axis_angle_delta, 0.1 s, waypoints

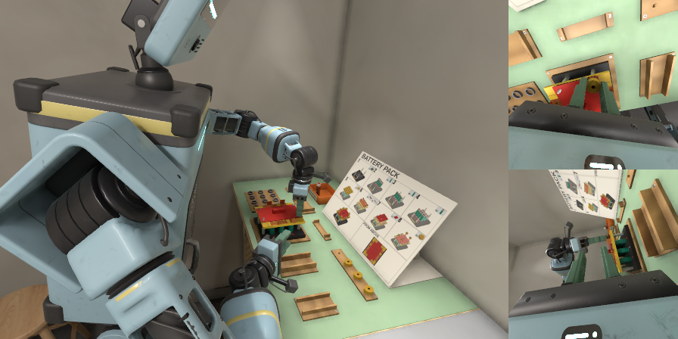R 325 70 131, 60 80 0, 0 0 -100, 28. L 416 269 98, 0 0 -100, -35 -94 0, 24. Base. Camera 183 -563 633, 7 91 -40, 100 -8 0

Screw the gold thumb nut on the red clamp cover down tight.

right position: 0.0 0.0 0.0; rotation: -0.76 0.65 0.07 0.2
left position: 0.0 0.0 0.0; rotation: 0.00 0.00 -1.00 27.0; gripper: 1.5
base: 0.0 0.0 0.0
